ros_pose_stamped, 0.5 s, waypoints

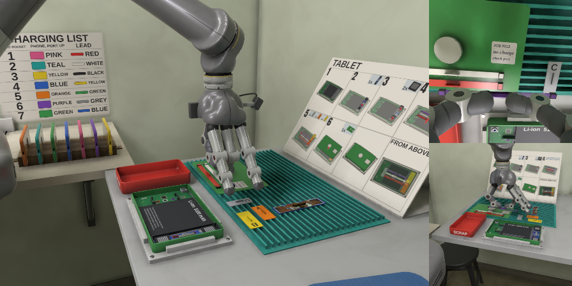R 546 -217 855, 0 -3 -100, -18 -98 3, 12, tips 0 -20 158, 30 117 164, 0 16 161, -30 117 164. Camera 146 -830 1152, 51 81 -31, 85 -53 0
pose: {position: {x: 0.5463, y: -0.2175, z: 0.8547}, orientation: {x: 0.996, y: -0.092, z: 0.002, w: 0.017}}
gripper: {position: 0.0124}
thumb: {thumb_x: 0.0000, thumb_y: -0.0199, thumb_z: 0.1579}
index: {index_x: 0.0303, index_y: 0.1166, index_z: 0.1640}
middle: {middle_x: 0.0000, middle_y: 0.0158, middle_z: 0.1606}
ring: {ring_x: -0.0303, ring_y: 0.1166, ring_z: 0.1639}

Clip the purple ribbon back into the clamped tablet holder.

pose: {position: {x: 0.4543, y: -0.2661, z: 0.8523}, orientation: {x: 0.996, y: -0.088, z: 0.000, w: 0.020}}
gripper: {position: 0.0087}
thumb: {thumb_x: 0.0000, thumb_y: -0.0192, thumb_z: 0.1571}
index: {index_x: 0.0303, index_y: 0.1196, index_z: 0.1620}
middle: {middle_x: 0.0000, middle_y: 0.0132, middle_z: 0.1595}
ring: {ring_x: -0.0303, ring_y: 0.1196, ring_z: 0.1620}
